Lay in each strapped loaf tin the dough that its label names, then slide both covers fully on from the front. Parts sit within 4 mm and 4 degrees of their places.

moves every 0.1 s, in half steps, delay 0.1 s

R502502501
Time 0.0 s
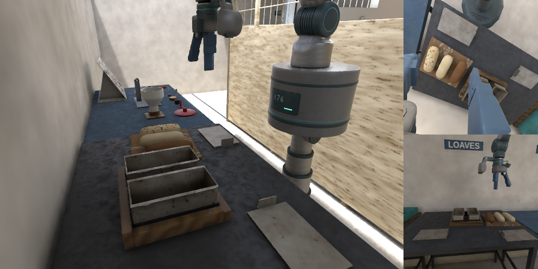C524 R507527444500600500551500414090e571404483

B504500500
B514501500
B524501500
B525501500
B515500500
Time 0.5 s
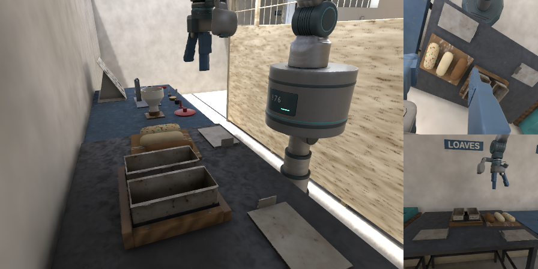C524 R500528440500600500551500414090e564404478

hold
hold
hold
hold
R495504497
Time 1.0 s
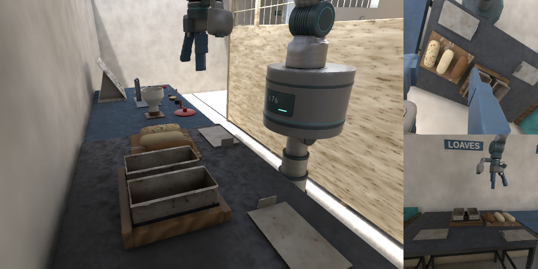C524 R500527440500600500551500414090e564404478

hold
hold
hold
hold
hold
R495510505
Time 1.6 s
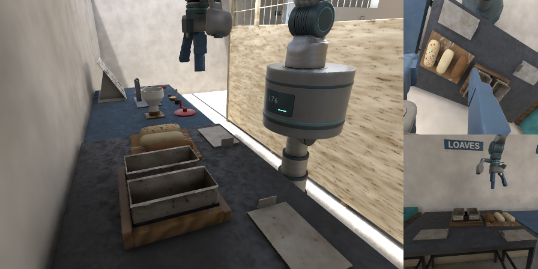C524 R500527440500600500551500414090e564404478

R489520513500502500496
R475538525498504500500
R463552532498506499492
R453568541498506499500
R446576547498508499495
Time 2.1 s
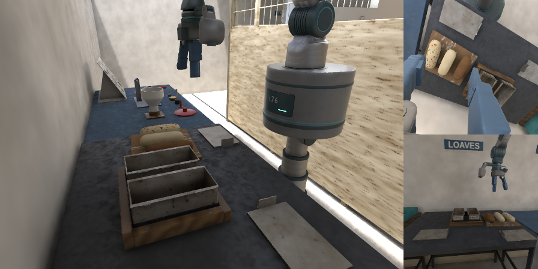C524 R495534444500600499549499413082e558407478

R444580549498508500500
R444580549498508500496
R446578547498508500500
R444578547496508501496
R444580547496508501500
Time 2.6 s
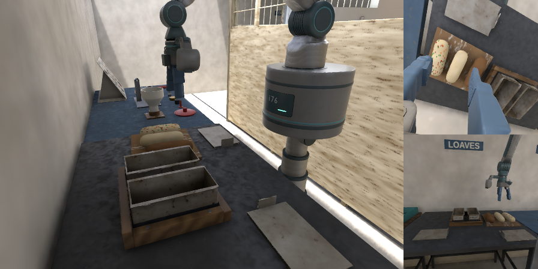C524 R479556457502600497542496409070e536423481

R444580547498508500494
R447576544498508500500
R451570541498508500500
R461556535499506502500
R473540523500504502500
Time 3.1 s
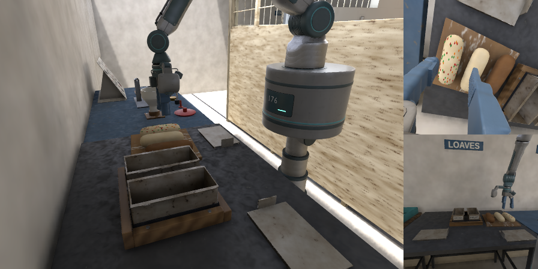C524 R464575468503600494536493407063e522440486

R486522512500502502500
R493512506
R497506505
hold
R502502500
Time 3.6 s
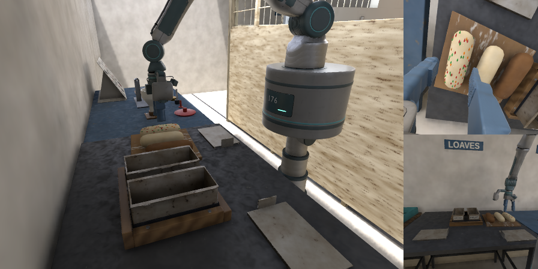C524 R461579471502600494535494406063e520443487

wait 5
R504500499
hold
R504500499
hold
hold
R504508499
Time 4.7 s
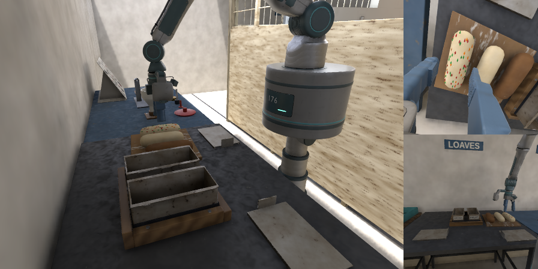C524 R461579471502600494535494406063e520443487

R502518500
R502534500500502500500
R502546500
R504552499
R501548498
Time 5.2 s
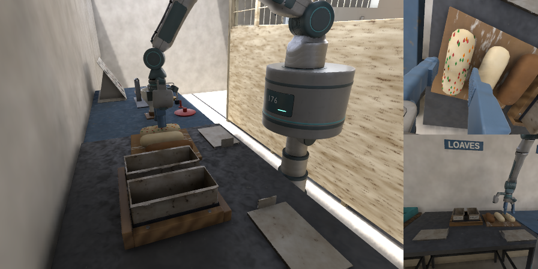C524 R461588471502600494534494406063e517449486

R502536500
R502526500499500502490
R501512504
R502506508500500500478
R500500508
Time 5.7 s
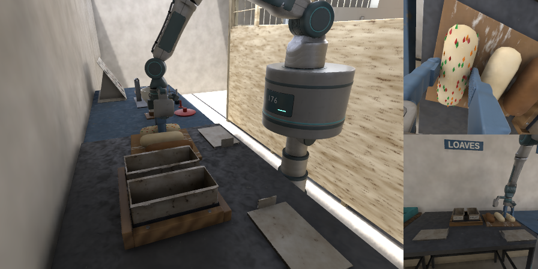C524 R461594471502600493534493406053e515453487

R500502508
R500502506
hold
hold
R502500500500500502495
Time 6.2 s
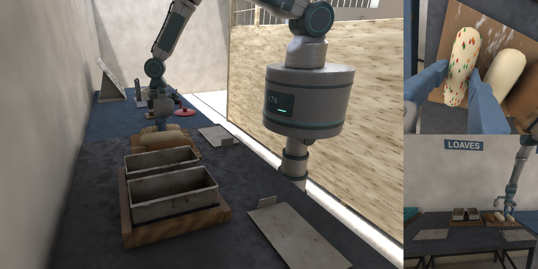C524 R460594473502600493534493406044e515454487

hold
hold
R502500500500500500500
hold
hold
R502488500
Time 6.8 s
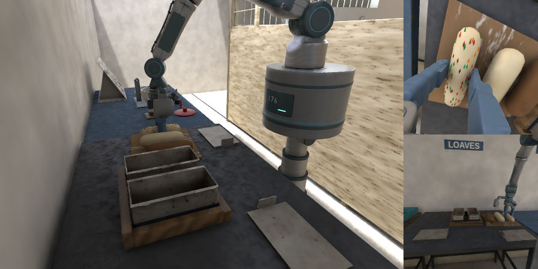C524 R460594473502600493534493406044e515454487

R502470500
R502440500
R503414497
R505400488
R507402471
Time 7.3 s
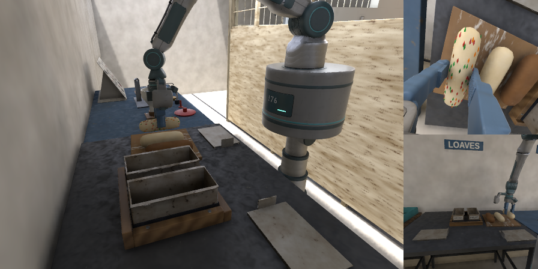C524 R460584473502600493534493406044e518446488

R513432437
R517466405
R520492385
R522498383
R524500384
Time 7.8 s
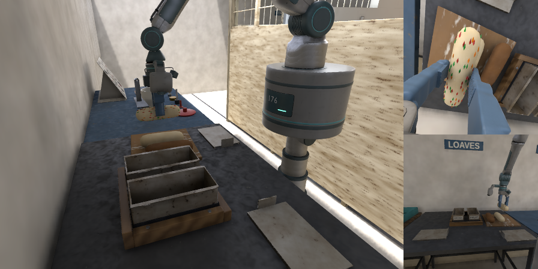C524 R464569452502600494534494406044e526438476

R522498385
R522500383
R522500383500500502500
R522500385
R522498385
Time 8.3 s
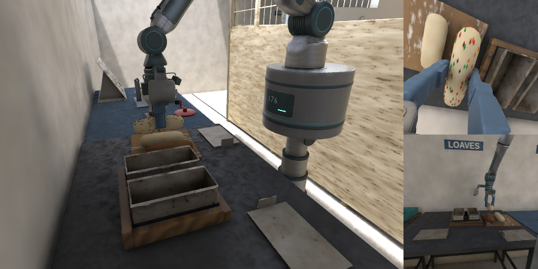C524 R469569422502600494534494406044e531443459

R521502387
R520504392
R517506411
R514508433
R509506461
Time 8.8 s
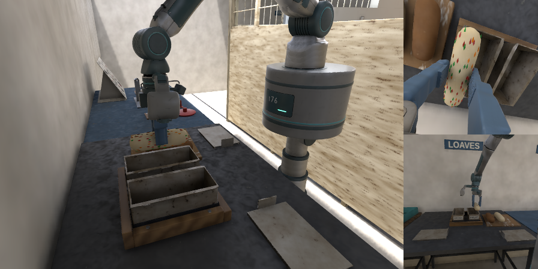C524 R474571396501600495534494406044e534451446

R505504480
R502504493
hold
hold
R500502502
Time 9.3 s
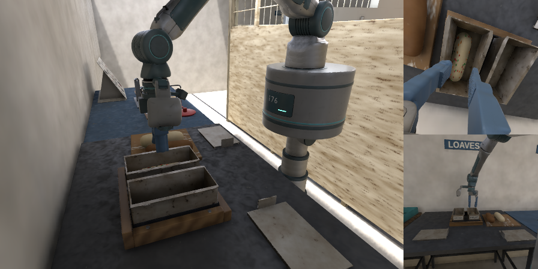C524 R475572391501600494534494406040e535453445

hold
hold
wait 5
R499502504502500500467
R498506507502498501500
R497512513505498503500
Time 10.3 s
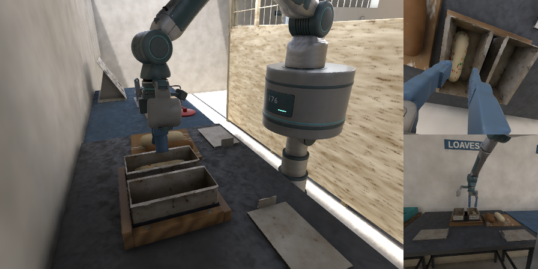C524 R475572391501600495534495406040e534454444

R496516517507500502500
R495522522509500504500
R494528524509500504500
R494534524509500504500
R492536525509500504500
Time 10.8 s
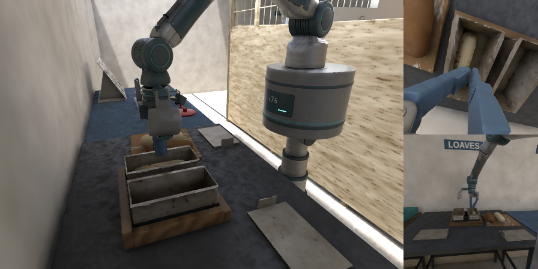C524 R473577396499600502535502406003e533458443

R493536520509500504500
R496536517507500502500
R499532513504500501500
R500526508
R501518504
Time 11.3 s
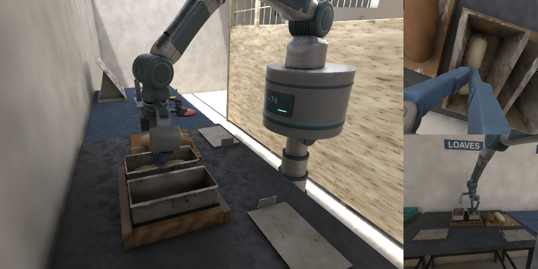C524 R472586400497600508534508406003e532464442

R500512502
R502506500498500500500
R503506495
R506506490496500499500
R507506488493500498500
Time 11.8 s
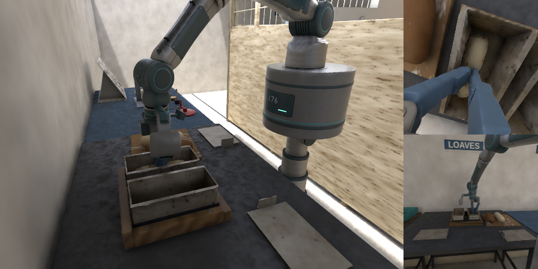C524 R472588399497600507534508406003e532465442

R509506485491500498500
R508506483491500498500
R510506481491500496500
R510508481491500496500
R508508483491500498500
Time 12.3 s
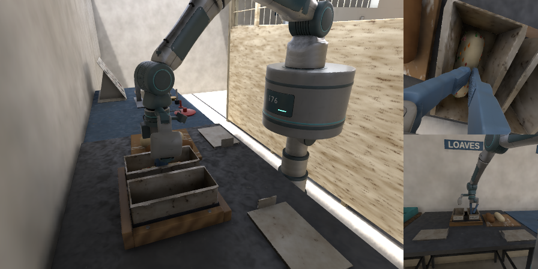C524 R473589394500600500535500406003e531466442

R507508486491500498500
R505508488493500498500
R504506493495500497500
R505504495
hold
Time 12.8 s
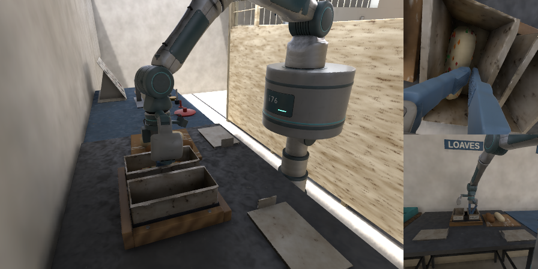C524 R475591391502600494534494406003e531467442

R502502501498500500500
R500500502
hold
hold
hold
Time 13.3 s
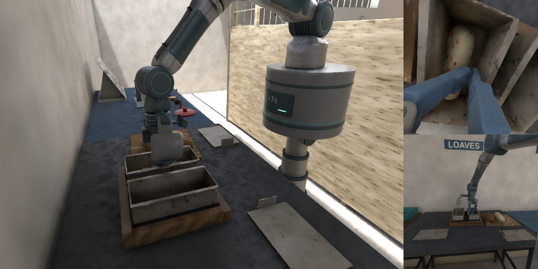C524 R475591390502600494534493406003e531467442

hold
R501500504
hold
R501502504
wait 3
R500500506507500502500
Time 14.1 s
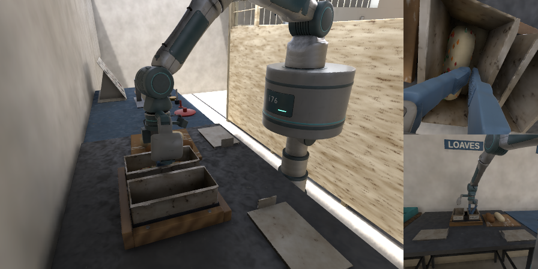C524 R475591391502600494534493406003e531467442

R499500511514500505500
R497502513518500508500
R497502513521500509500
R498502515520500507500
R497504513516500506500
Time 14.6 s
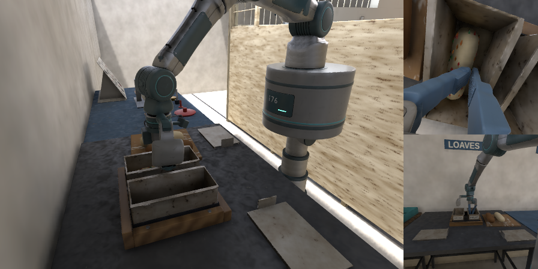C524 R474591393497600507534508406003e533470438

R497504513514500505500
R497504513509500504500
R497504513
R499504513502500501500
hold
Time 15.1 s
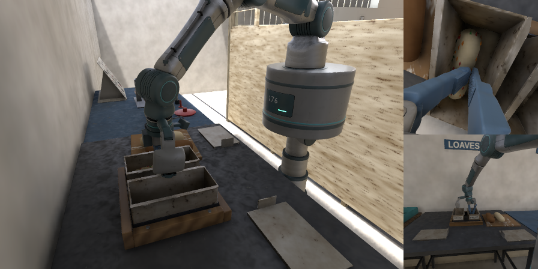C524 R473592395494599515534516407003e534472437

R500506508
hold
hold
R501506506500500500500
R501504506
hold
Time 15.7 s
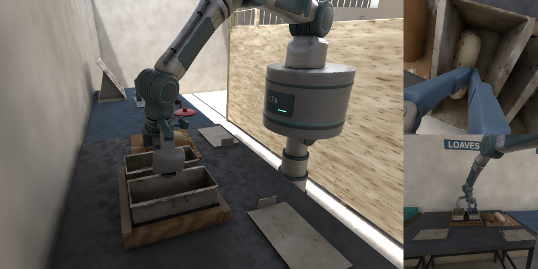C524 R473592395493599516534517407003e534472437

hold
R500496502498500499500
R502488501496500499500
R501480504496500499500
R500476508496500499500
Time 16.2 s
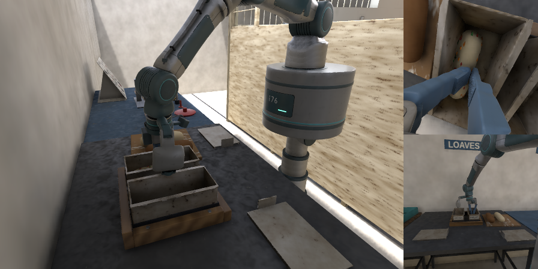C524 R473590396494599514534515407003e534469438

R496478516
R495486520
R495496520
R496504517
R497512513
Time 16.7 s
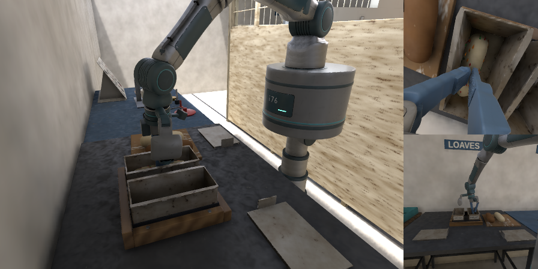C524 R472587400495599513534514407003e533466440

R500512506
R502510500498500499500
R505510495493500498500
R505508488491500498500
R507508486491500498500
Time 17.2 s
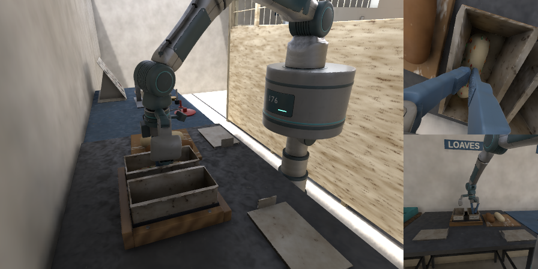C524 R472588399496599509534510406003e532466441

R508510483491500498500
R508510483491500496500
R508510483489500497500
R507510486489500497500
R507510486491500496500
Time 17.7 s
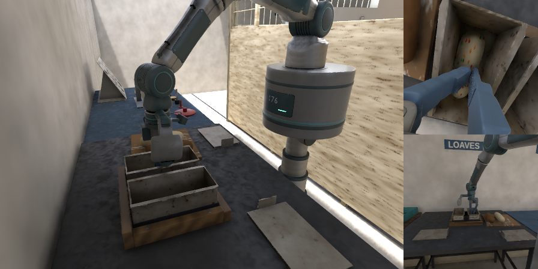C524 R474590394499600501534501406003e532467441

R506510490493500498500
R504508493493500498500
R503508497
R502506501500500500500
R501504506507500502500
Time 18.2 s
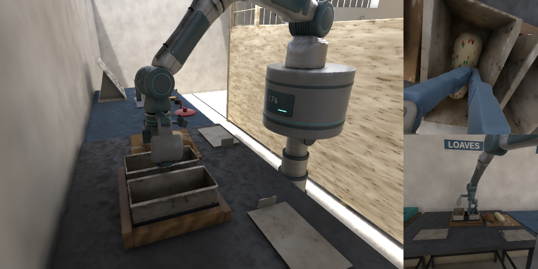C524 R474592392500600497534497406003e531468441

R498502509509500504500
R497500511509500504500
R497502513507500502500
R499502511505500503500
R500502508502500501500
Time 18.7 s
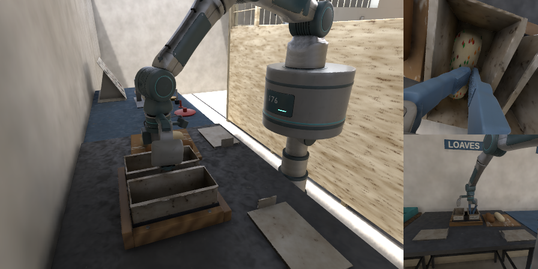C524 R474592393498600504534505406003e532469440

hold
hold
hold
R502496500498500499500
R501492496493500498500
R502486491489500497500
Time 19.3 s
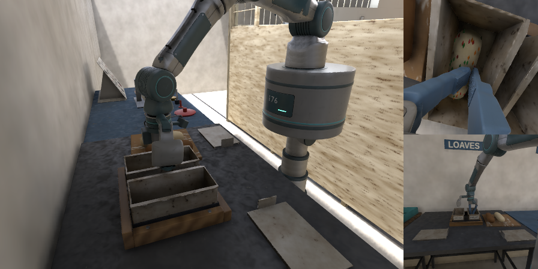C524 R474591393498600503534504406003e532468440

R504484491486500495517
R504484493489500497500
R503488495491500498537
hold
R502500501498500499500
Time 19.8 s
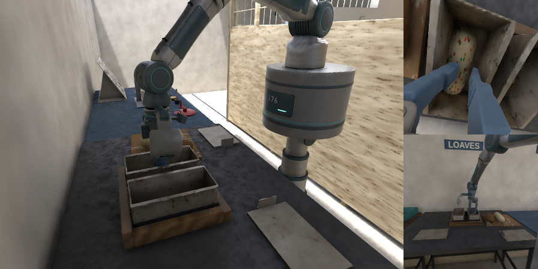C524 R474588391501600494534494406041e531465442

hold
R500500502500500500506
R500502502
R500504502
R501510504
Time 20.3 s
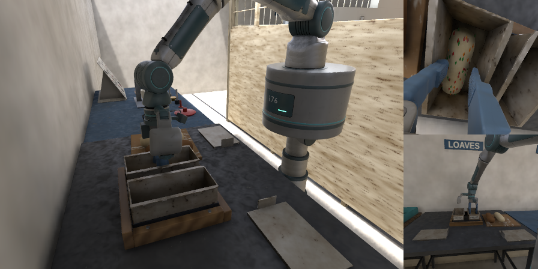C524 R474588391501600494534494406046e531465442

R503514503
R503516503
R500516502
R500514502
R500514502
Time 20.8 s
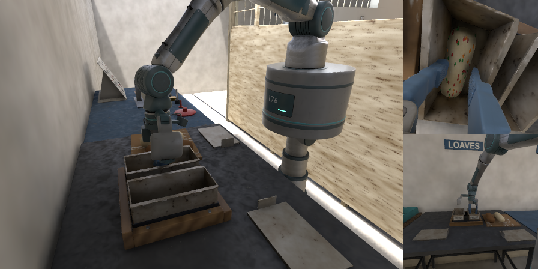C524 R474591391501600494534494406046e531468442

R500512502498500499496
hold
hold
hold
R502506501498500500500
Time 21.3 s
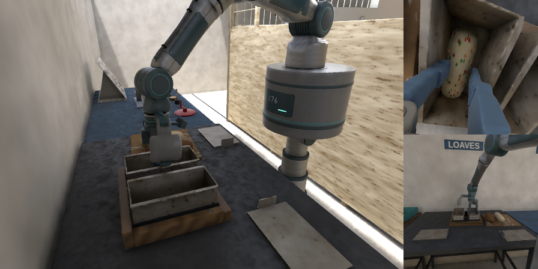C524 R474592391502600495534494406043e531469442

R502504501
hold
R504502501
hold
R507502502
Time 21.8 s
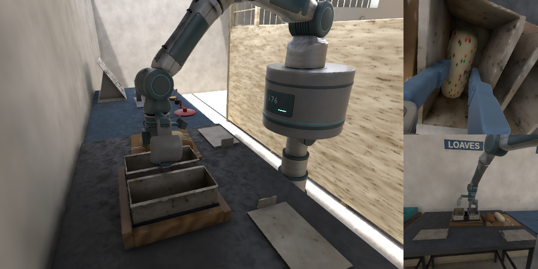C524 R474592391501600494534494406043e531468442

R507502502498500499504
hold
hold
hold
hold
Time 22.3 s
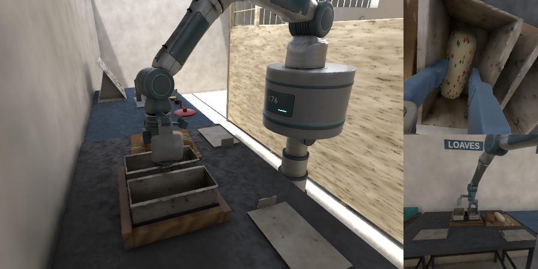C524 R475592391502600494534494406046e531468442

hold
hold
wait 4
R501504504500500500493
hold
hold
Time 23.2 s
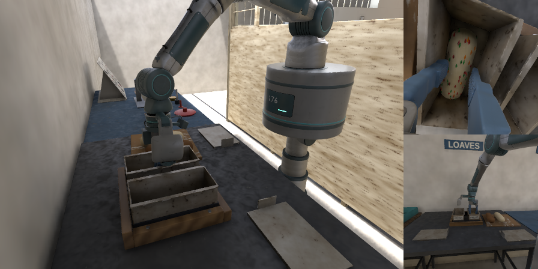C524 R475592391501600494534494406046e531468442

hold
hold
hold
R504504499498500500507
hold
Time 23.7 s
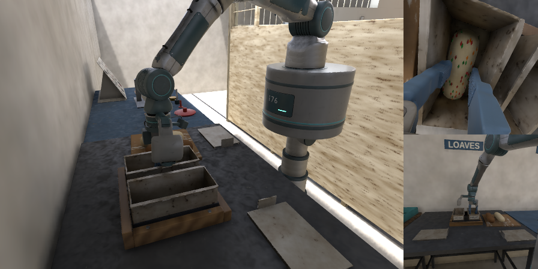C524 R475592392501600495534495406040e531468442

R502502501
hold
hold
hold
hold
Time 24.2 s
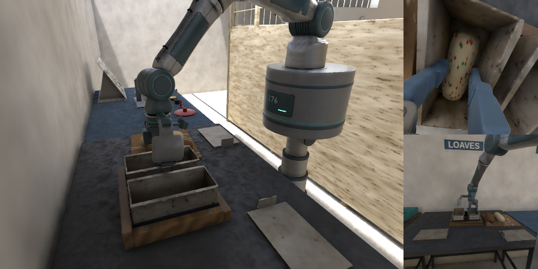C524 R475593391501600494534494406046e531468442

R502500501498500500496
R502500500
R502500500
R504500499
R504502499500500500497
R506502500500500500504
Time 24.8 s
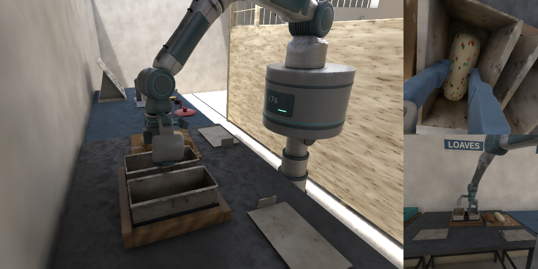C524 R475592391501600494534494406041e531467442

hold
hold
hold
hold
hold
hold
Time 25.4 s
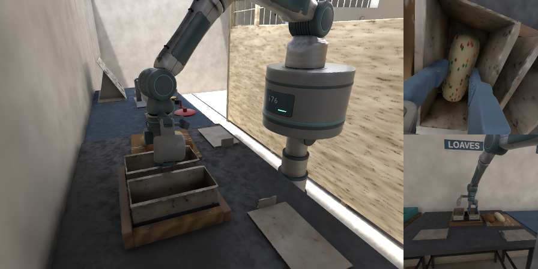C524 R476593391501600494534494406046e531467442

hold
R500488502
R500474502
R500448502
R501430506
R500408508
R501408520500502498507
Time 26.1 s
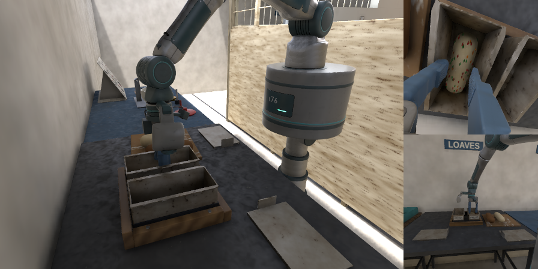C524 R475581391501600493534494406046e534456444

R501438553500504498500
R500478589500506498516
R499506610500508498500
R499514610500508500500
R501524603502506500500
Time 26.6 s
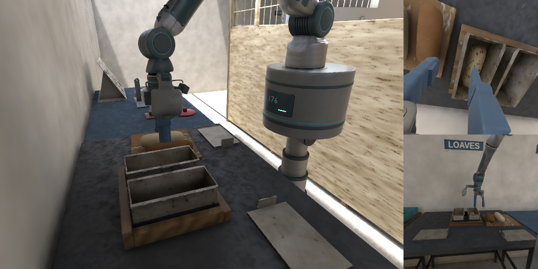C524 R475571409501600492530492405062e533443455

R502534590
R501536570
R502532549500502500500
R501520529
R502512514
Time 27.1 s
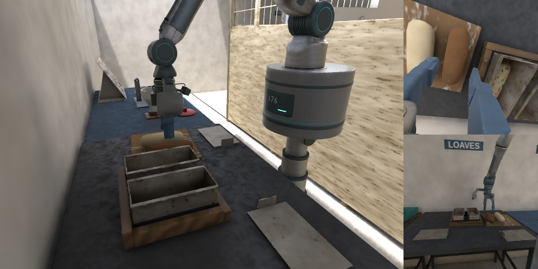C524 R475579428502600493527493404062e529443462

R501506506
hold
hold
R502500501
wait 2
R500508502
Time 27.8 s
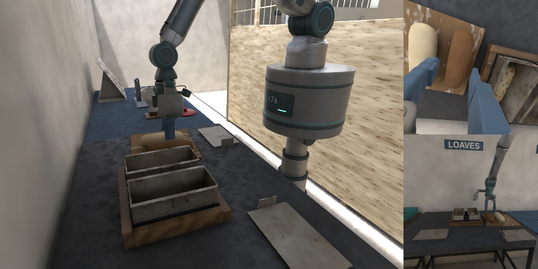C524 R475580429501600493527493404062e528443463

R502520501
R502536501
R502546501
R502550501
R502548501500500502500
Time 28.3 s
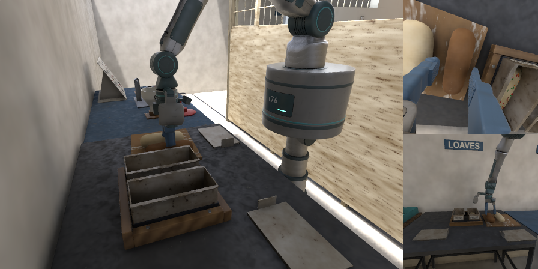C524 R475588429502600493527493404062e526449461

R502538501
R502526501500500502490
R499512504
R500506508500500500479
R499502511
